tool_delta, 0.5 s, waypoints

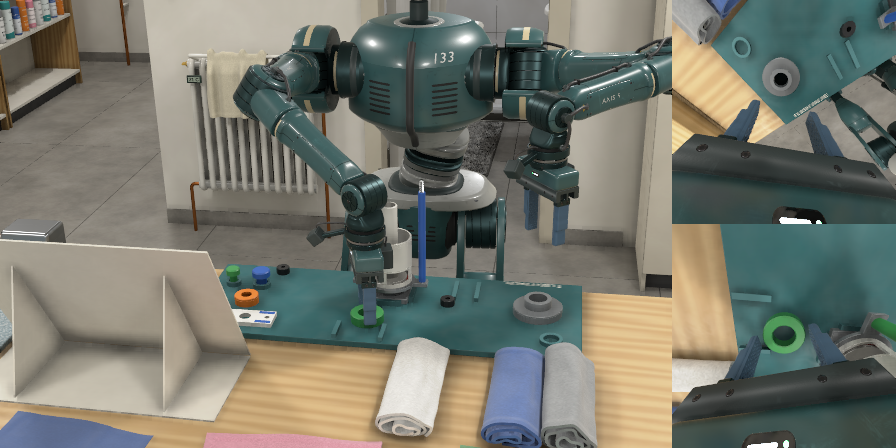R 21 845 1566, 0 100 0, -9 0 100, 67. L 326 721 1588, 0 100 0, -44 0 90, 66. Base. Camera 886, -2 40 92, 100 4 0

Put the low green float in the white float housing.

R500500503500500500460 L500500500 B499500500
